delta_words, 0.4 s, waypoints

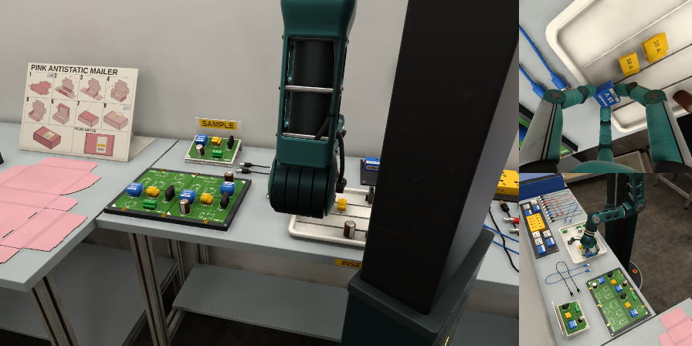R 112 502 756, 0 100 0, 26 0 -97, 34, tips 0 -25 152, 22 13 152, -22 13 152. Base. Camera 534, 0 49 87, 100 1 0

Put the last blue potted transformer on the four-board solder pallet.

R left 4 up 29 away 2 ccw 2 close 15t500507498i492496497m510494496 B500500500
